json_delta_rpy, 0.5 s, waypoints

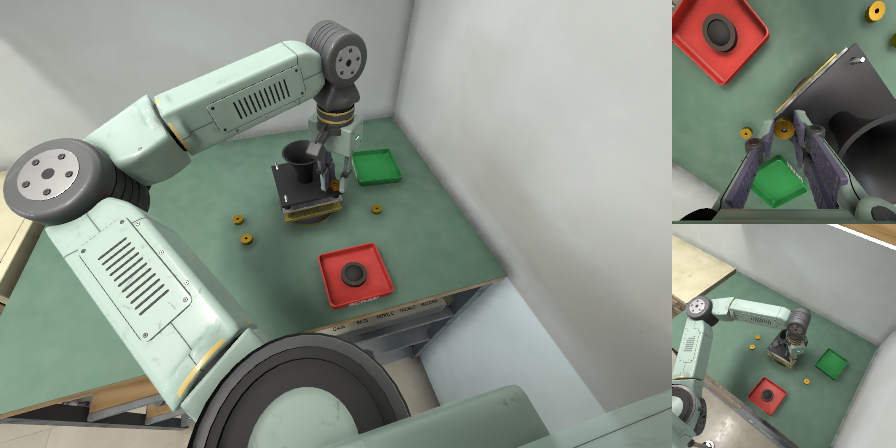R 644 -132 119, 0 0 -100, 67 74 0, 24. Base. Head -15 52. Camera 228 -20 520, 60 -16 -79, -26 -96 0

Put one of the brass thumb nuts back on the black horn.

{"arm": {"position": {"x": -0.5, "y": -1.9, "z": 0.0}, "rotation": {"roll": 0.2, "pitch": -0.2, "yaw": 8.8}, "grip": 0.32}, "base": {"forward": -0.4, "left": 0.1, "turn_left": 0.0}}
